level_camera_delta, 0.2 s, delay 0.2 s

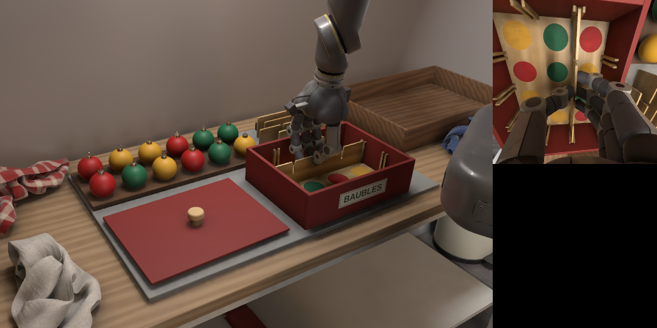R 169 548 1023, -5 99 9, -53 -10 84, 0, tips 0 -12 175, 30 9 177, 0 10 177, -30 10 177. Base. Camera 628, 2 49 87, 100 -3 0

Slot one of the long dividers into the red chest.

R500500500500500500504t500496500i500504500m500503500r500503500 B500500500
